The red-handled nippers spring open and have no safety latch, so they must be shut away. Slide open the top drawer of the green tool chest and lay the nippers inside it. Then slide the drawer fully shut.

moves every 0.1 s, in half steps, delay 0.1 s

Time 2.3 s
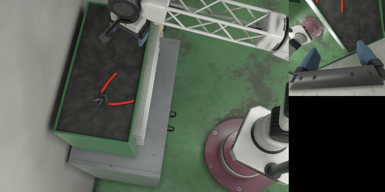C571 R482726384495600499415496553094e634707350

hold
R503506500
R507516498501500501500
R514534497503498508500
R520550494506496517500
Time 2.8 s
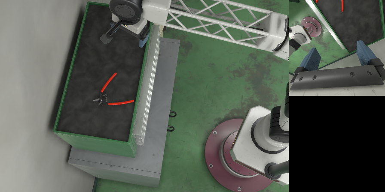C571 R483728384494600499415495552094e636707350

R523556494509494525500
R523556494512494531500
R523554494512494534500
R523554494511494532500
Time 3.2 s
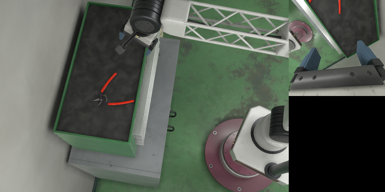C571 R488740382474597506416475548094e651705346

R521554495511494532500
R523554494512494534460
R523556494512492534500
R523554494511492532500
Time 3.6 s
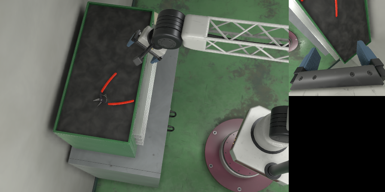C571 R492752381451587511423451541094e667704342

R524554495511494532500
R525558494511496532500
R524558492512496534500
R524556492513494532500
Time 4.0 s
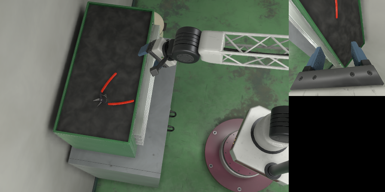C571 R497764380432571515435431533061e681705339

R525554494513494532500
R525554494513496532500
R525556494513496532500
R525554491513496532500
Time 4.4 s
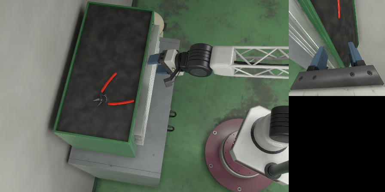C571 R503776378416551518453415523054e691707337

R527554492515496534500
R527556492516496532500
R527556492516496532500
R524558492515496534500
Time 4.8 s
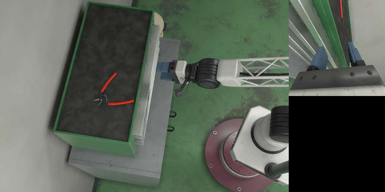C571 R508787377406528520474404512054e695708336

R511560494515494534500
R491564497515492531500
R468554502512494522500
R445534508
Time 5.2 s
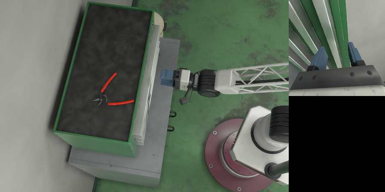C571 R509800376402503517497400501054e685708338

R438514510501498504500
R445504508
R461500506
R472498506
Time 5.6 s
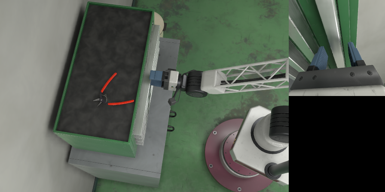C571 R497803378401500516500400500054e668707342

R483500503
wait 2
R500500500500500500460
R499500501500500500460
R499500501500500500460
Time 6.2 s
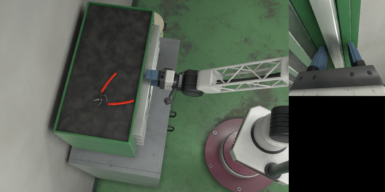C571 R494803378401500516500400500054e664707343

hold
R500500500500500500460
R500500500500500500462
hold
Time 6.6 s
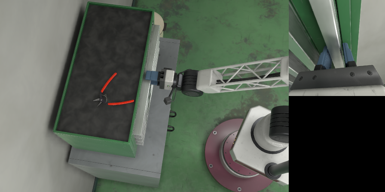C571 R494803378401500516500400500024e664707343

hold
hold
hold
hold
hold
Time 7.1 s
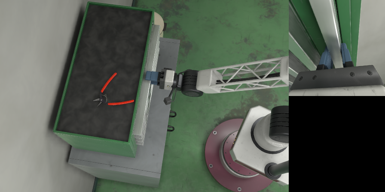C571 R494803378401499516501400500024e664707343

R510500498
R524500495
R545500491
R563502489
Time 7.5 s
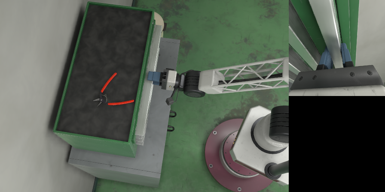C571 R497803378401499517501400500024e666707343

R580502486
R590502484
R594500483
R593502484
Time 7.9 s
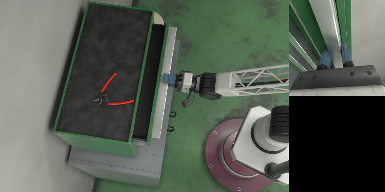C571 R515803375401499517501400500024e682708339

R592502483
R592502483
R585502484
R572502486
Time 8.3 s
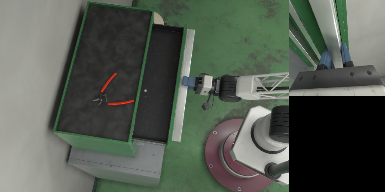C571 R534803372401499516501400500024e705712333

R549502489
R530502492500500497526e546524486
R514502497e530520492
Re517514497
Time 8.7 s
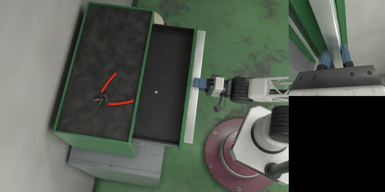C571 R544803370401499516501400500024e719718329

R501502499
hold
hold
hold
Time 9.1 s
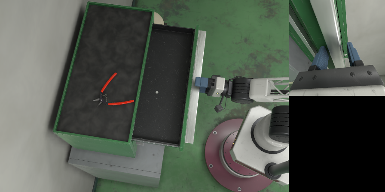C571 R544803370401500516500400500050e721719328

hold
R510500498
R523500497e535520489
R537498494e555534483
R545498491e565534479
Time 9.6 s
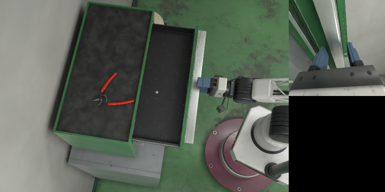C571 R547803369401500516500400500050e724721327

R541484489497502500500e568532482
R530460490494502500500e573540484
R515438490489502500500e573552490
R501424490479502499500e568556499
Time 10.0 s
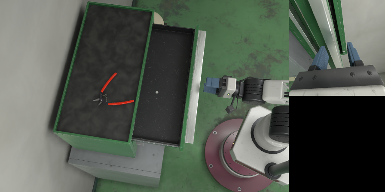C571 R555796367401500517500400504050e743732323

R487420490472502495500e547544509
R477426489469502492500
R467438488469502486486
R454452487469500484500
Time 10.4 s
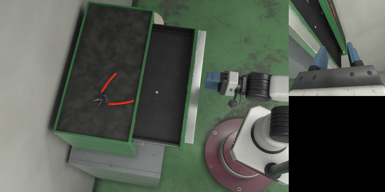C571 R552782365402508518496403523050e749737325

R445464485470500485500
R438478487471502484500
R438486487473502482500
R445492488476500485500
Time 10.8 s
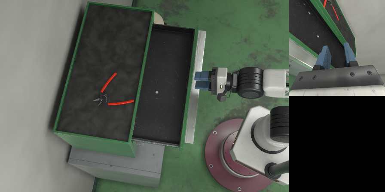C571 R540775362404524515485411544036e741730331

R449496490479502488500
R445496488477504486500
R433496486473504485500
R426498484471506484500
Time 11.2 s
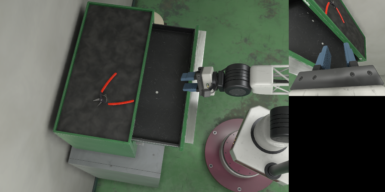C571 R528774360408537511476423559036e728723335

R423496484470508485500
R421496485470508485500
R421494485470508488500
R421494485470510488500
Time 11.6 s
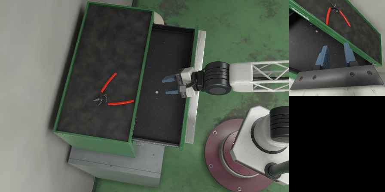C571 R509773356414550506472443578036e704714340

R419494483470510488500
R419494483470510485500
R421496485470510485500
R422500483471510486500
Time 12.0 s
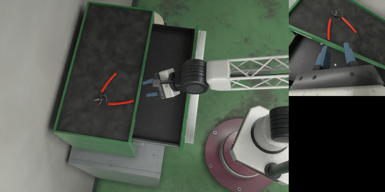C571 R494772353419559501474462589036e690710341

R423506482471512486500
R426510482471512484500
R428514483473510482500
R430520483476508482500
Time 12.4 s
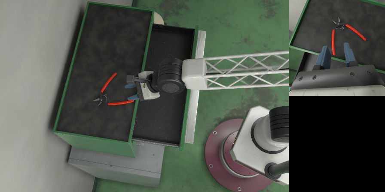C571 R478773349426568494479485596036e670708343

R435524481480508483500
R446522484486506489500
R463516489493502496500
R481510493
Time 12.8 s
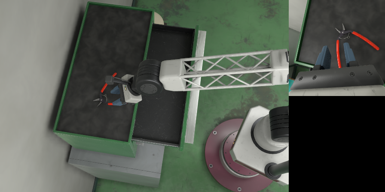C571 R465778346433574489483500598036e652708344

R493504496
R499498499500500500500
hold
hold
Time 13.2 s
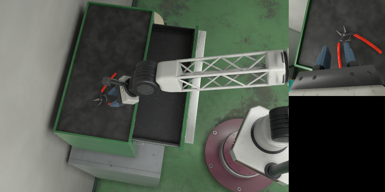C571 R463779345434574488483500598036e649708344

R497508500
R493522499
R489536497
R486542497
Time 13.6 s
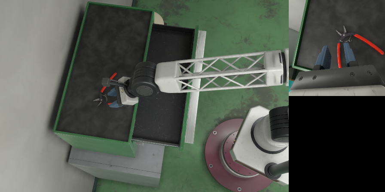C571 R462782345434574488482500598036e648709344

R486538497
R490528499
R494516500
hold
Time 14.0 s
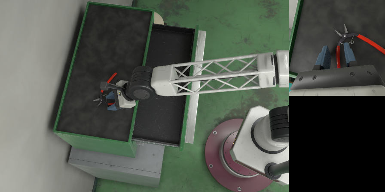C571 R460789344434574488482500598036e644709344

hold
R500500500500500500464
hold
hold
hold
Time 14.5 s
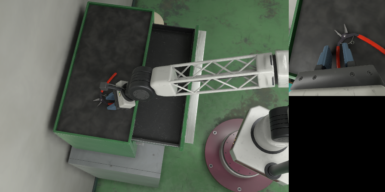C571 R460789344434574488482500598023e644710344

hold
hold
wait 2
R503490500
R507476501
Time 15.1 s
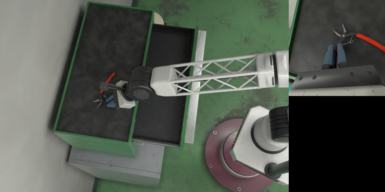C571 R460789344434574488482500598008e644710344

R520456502
R537448502500498500500
R565462504500490500500
R591484507500484500500
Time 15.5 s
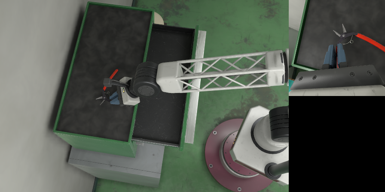C571 R466780345434574487481500598008e650709344

R602498507500482500500
R603504508500482500500
R602508507501482499500
R601506508501482499500
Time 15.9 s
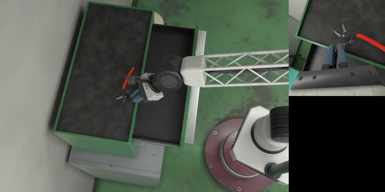C571 R487780346436573479468500595008e669708343

R595504508499484499500
R585502507499488499500
R562502504500492500500
R537502502
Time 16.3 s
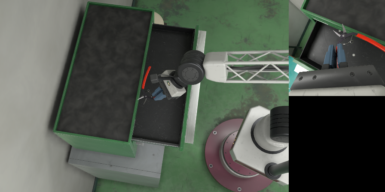C571 R506781348438574472459500591008e687710340

R516502501
hold
R501500501
hold
R500500500
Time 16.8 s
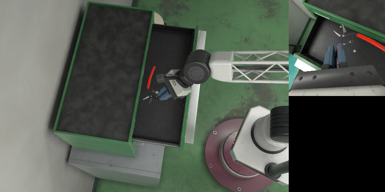C571 R510781348439574471458500591008e692711339

R500510500
R500522500
R500542500
R500560500
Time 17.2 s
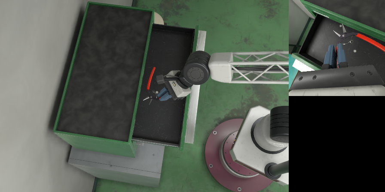C571 R510784348439574471458500591008e691711339

R497572500
R496576501
R489572503
R483560503
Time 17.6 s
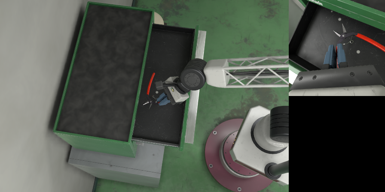C571 R509800349439574471458500591008e687712340

R483546503
R484534502
R490520502
R493512502500500500522
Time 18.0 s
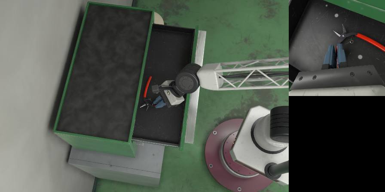C571 R505809349439574471458500591008e679712341

hold
R499502501
hold
hold
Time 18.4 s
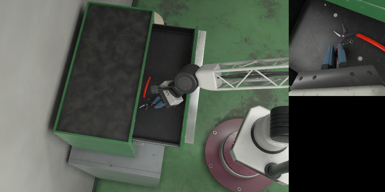C571 R505810349439574471458500591017e678712341

hold
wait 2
R504490499
R513478498
R525456500
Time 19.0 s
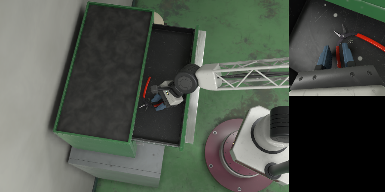C571 R505808349439574471458500591030e680712341

R538440498500502500500
R552430498500506500500
R566434497501510499500
R581448497501514499500
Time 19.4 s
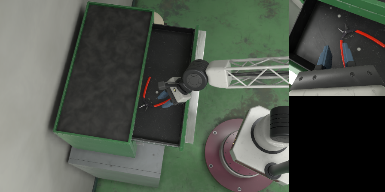C571 R513798349438574473460500592030e691712339

R590470498500514500500
R596488498500514500500
R599496498500516500500
R600500497500516500500
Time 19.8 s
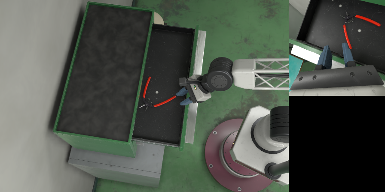C571 R532790349436574479469500595030e714717335

R599506498499514499500
R586524500499512499500
R568546499501510499500
R534562499
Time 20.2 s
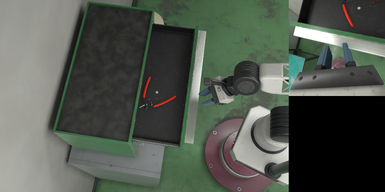C571 R552792348434573486480500598030e737725332

R504566501
R489552503
R489532503
R493514502
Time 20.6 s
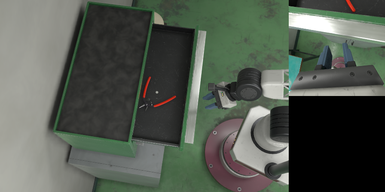C571 R555804349434574488482500598030e738726332

R497504500
hold
hold
R489500503
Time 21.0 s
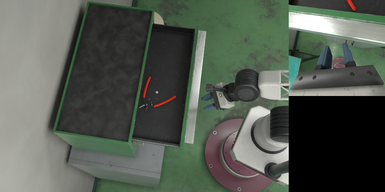C571 R555806349434574488482500598030e736726332

R476500505
R458500506
R441500510
R420500514
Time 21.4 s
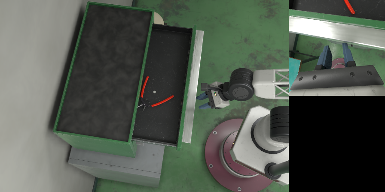C571 R548806350434574488482500598030e731723333

R406500517
R400500517
R398500516
R397500517
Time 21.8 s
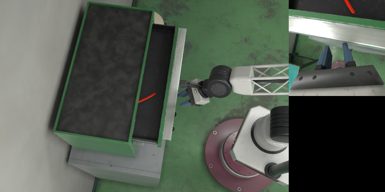C571 R528806353434574488482500598030e709716336

R401500519
R415500516
R434500511
R453500508
